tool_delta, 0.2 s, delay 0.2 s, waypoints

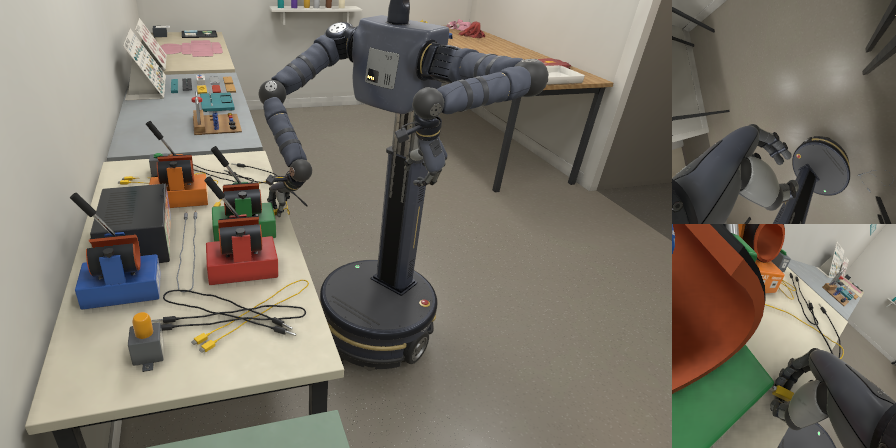R -177 897 1548, -8 99 -6, -58 0 81, 19, tips 16 30 124, 23 64 125, 7 64 124, -10 42 57, -22 41 52. L 229 580 1223, -31 74 59, -67 -62 41, 30, tips 15 -24 124, 23 -69 125, 6 -69 125, -10 -40 66, -21 -39 60. Base. Camera 1711, 2 52 85, 100 -4 0

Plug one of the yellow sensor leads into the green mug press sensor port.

R493500500500500501501t500499500i499499499m500500501r500500500l501500500 L501501501500500500499t500500500i500500500m500500500r500500500l500500499 B500500499
